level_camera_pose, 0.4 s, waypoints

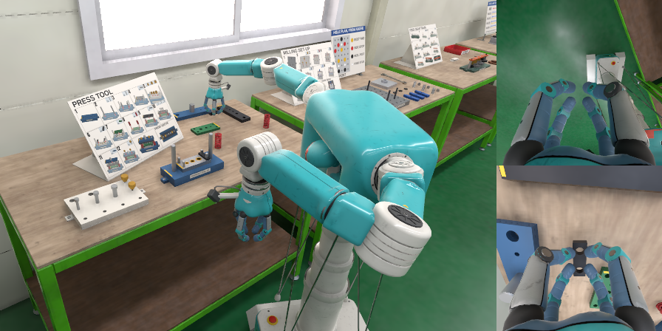R -110 760 1698, 0 100 0, 2 0 -100, 22, tips 0 -17 122, 19 0 122, 0 19 122, -18 0 122. L 47 587 656, -1 100 0, -79 -1 62, 19, tips 0 16 123, 16 0 123, 0 -16 123, -16 0 123. Base. Camera 801, 4 53 85, 100 -7 0
R472690675500600500502500400022t500500500i500500500m500500500r500500500 L512647414499600500421499562019t500500500i500500500m500500500r500500500 B500500500

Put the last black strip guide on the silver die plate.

R470677659500600501481501402007t500521487i470500481m500471481r528500481 L512647414499600500421499562018t500499500
